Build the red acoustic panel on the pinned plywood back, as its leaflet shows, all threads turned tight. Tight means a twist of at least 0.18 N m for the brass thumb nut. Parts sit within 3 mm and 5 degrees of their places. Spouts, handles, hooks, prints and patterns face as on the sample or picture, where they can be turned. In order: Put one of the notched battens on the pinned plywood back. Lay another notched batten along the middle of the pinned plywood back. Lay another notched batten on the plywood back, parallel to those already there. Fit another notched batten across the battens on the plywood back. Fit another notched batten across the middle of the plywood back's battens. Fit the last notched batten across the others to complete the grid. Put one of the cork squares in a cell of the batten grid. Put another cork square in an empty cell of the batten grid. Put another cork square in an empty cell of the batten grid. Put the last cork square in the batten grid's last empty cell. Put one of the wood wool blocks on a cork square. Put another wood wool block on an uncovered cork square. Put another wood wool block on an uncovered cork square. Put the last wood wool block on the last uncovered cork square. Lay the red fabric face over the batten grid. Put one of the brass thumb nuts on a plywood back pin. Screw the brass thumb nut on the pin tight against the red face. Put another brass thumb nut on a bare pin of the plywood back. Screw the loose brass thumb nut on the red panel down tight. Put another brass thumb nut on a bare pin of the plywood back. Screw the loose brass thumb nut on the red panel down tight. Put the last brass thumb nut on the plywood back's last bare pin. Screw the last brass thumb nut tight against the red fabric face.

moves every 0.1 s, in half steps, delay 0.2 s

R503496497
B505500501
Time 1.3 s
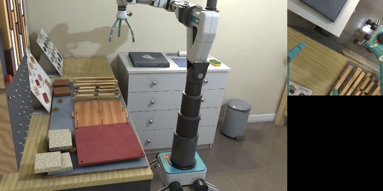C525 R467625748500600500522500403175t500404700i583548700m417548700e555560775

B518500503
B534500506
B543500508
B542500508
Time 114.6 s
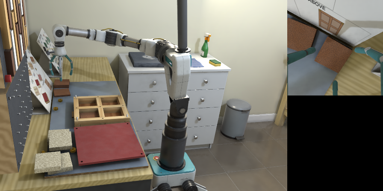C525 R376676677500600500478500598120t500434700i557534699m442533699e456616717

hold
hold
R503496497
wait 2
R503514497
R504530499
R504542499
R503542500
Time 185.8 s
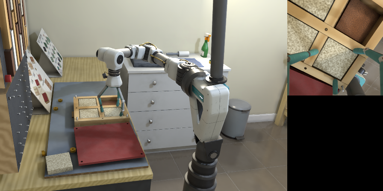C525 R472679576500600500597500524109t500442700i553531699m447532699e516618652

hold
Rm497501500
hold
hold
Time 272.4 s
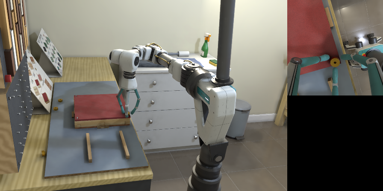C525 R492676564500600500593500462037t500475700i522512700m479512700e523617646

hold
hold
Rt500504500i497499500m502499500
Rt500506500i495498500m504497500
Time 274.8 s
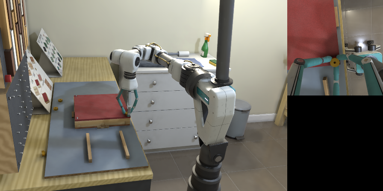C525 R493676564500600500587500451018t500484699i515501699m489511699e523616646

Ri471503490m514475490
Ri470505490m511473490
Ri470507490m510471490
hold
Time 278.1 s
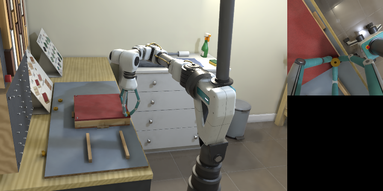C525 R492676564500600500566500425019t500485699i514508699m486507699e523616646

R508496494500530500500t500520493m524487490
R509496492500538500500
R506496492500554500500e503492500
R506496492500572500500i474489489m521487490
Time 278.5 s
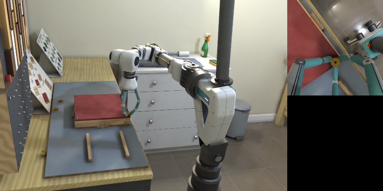C525 R492676564500600500558500418019t500484699i515507699m487508699e522616646

R505496493500584500500t500522492i472491489m519486491
R506496495499586498500i471493489m516485491
R506496495499566498500i470495489m515483492
R502496493i473498490m517480490
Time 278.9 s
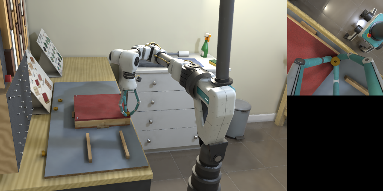C525 R492676564500600500526501403019t500484699i516502699m490510698e522615646

R502496493500520500500i473500491m516477490
Ri473502491m515475490
hold
Ri472504491m514473490
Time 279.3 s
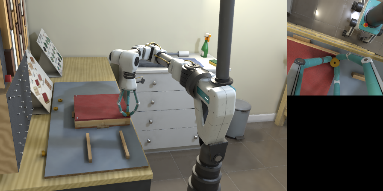C525 R492676564500600500504500400018t500484699i515500698m490512698e522616645

Rt500516494i482497493m514486493
Rt500506498i493501498m504493498
Rt500499500i500501500m499500500
Rt500499500i501502500m498500500
Rt500499500i501502500m498501500
Ri501502500m498501500
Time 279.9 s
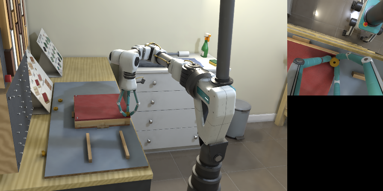C525 R492676564500600500503500400023t500481700i517500698m489512699e521615645

Rt500497499i504505500m494502500
Rt500495500i505509501m492501501
Rt500494500i503508501m493500501
Rt500498500i501506501
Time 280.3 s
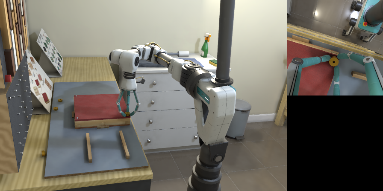C525 R492676563500600500502500400032t500477699i521506699m483514699e521615645

Rm498499500
hold
Rt500501500i500501500
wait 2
R500474497e500508503
R494454490500498500500t500502500i498499500m502498500
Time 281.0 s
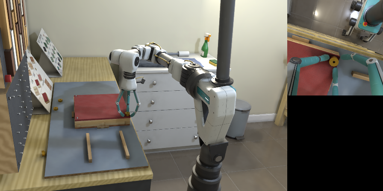C525 R492676563500600500502500400037t500475699i522512699m479513699e522616645

R466446469501486502500t500503499i496498499m504497499
R437454443500474503500t500509498i488493497m512493497
R411472421501464504500t500501500i499499500m501499500
R396488407501458504500t500506499i492495498m508496498
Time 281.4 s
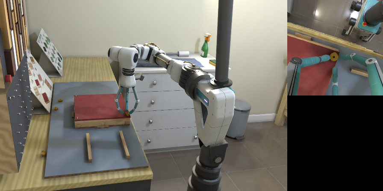C525 R488669560500600500508500400025t500480698i516509698m484509698e515615642

R389498402501456504500t500497502i505503502m495503502
R387500399499454506500
R385502400501454507500t500496501e419494409
R385502400501454507500
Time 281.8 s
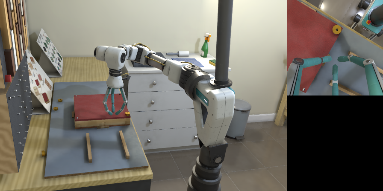C525 R471668546498600500530501405026t500480700i517509699m484509699e499614628

R385502400501454507500
R385504400501454507500
R385504400501454507500
R387504402501454507500
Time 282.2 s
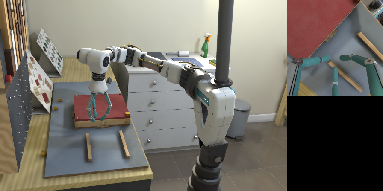C525 R453669531496600500552502415029t500478699i518510700m482510700e487613612

R389506402499454508500
R393510407498458507500
R401516413499468506500
R412520423
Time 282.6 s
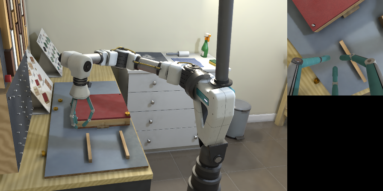C525 R435670516493600499571504430030t500478699i518510700m482510700e478613596

R418524427
R423528429
R425530432
R426532434
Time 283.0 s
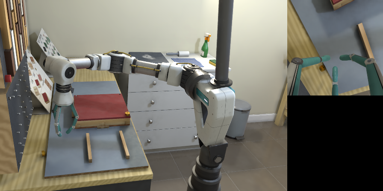C525 R421674505493600498577504436030t500478699i518510700m482510700e474614580

R433528439
R444524448
R463514465
R482508481
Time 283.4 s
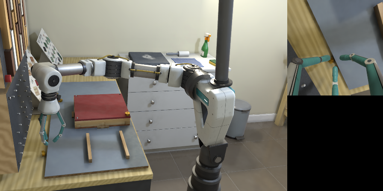C525 R409679495493600498577504436030t500478699i518510700m482510700e472615565

hold
hold
hold
hold
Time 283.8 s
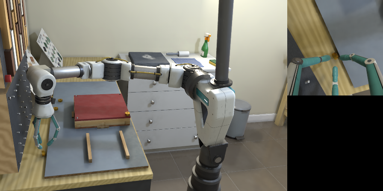C525 R407680493492600498577505436030t500478699i518510700m482510700e472616561

R500512500500496500500
R497528500501492502500
R496538498501490502500
R497538497
R499534498
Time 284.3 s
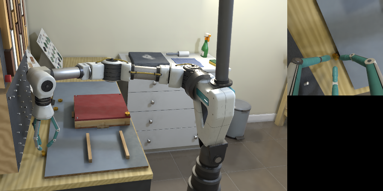C525 R406684493492600498578505438030t500478699i518510700m482510700e472617561

R499530498
R502522499
R502512499
hold
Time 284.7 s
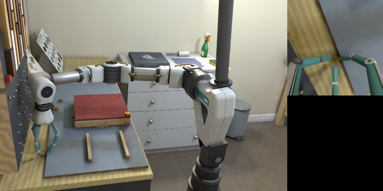C525 R405689493492600498580505440030t500478699i518510700m482510700e472620561

Rt500502500i497499500m503498500
Rt500505500i496498500m505497500
hold
Rt500505500i496498500m505497500
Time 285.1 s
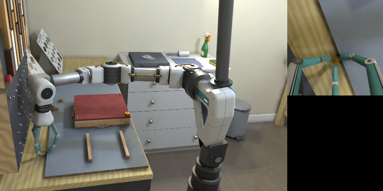C525 R405689493492600498579505440025t500481699i517510699m485509700e472620561

Rt500505500i496498500m505497500
Rt500505500i496498500m505497500
Rt500502499i496498499m504499498
Rt500505497i491495496m508497496
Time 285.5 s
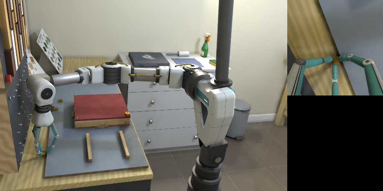C525 R405689493492600498579506440016t500486700i514508700m489506700e472620561

Rt500507497i488493495m510496495
Rt500504499i491495497m506499498
Ri492495497
Rm505501499
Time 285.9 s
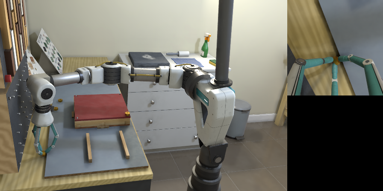C525 R405690493492600498579506440013t500488698i514508699m491504698e472620561

hold
hold
R504488499
R504478499t500502499i491496497m506500498
